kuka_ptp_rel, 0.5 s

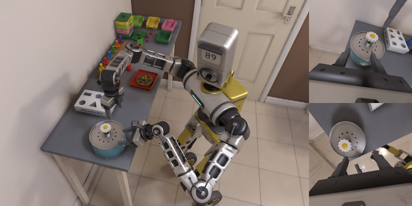R joints 112 27 -90 79 -73 103 -72, 484 -123 218, 1 0 -100, -81 -59 -1, 74. L joints 60 27 -54 120 38 -74 38, 489 -13 155, 67 -52 -53, -61 -79 1, 60. Torso joints 356. Base. Camera 613 613 1044, -28 -62 -73, -91 42 0

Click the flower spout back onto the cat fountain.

R: PTP_REL {A1 3.04, A2 6.92, A3 1.47, A4 13.52, A5 4.42, A6 1.04, A7 7.56}
L: PTP_REL {A1 0.38, A2 8.33, A3 6.24, A4 7.08, A5 6.46, A6 -3.10, A7 0.71}
SET_torso({t1 0.8})
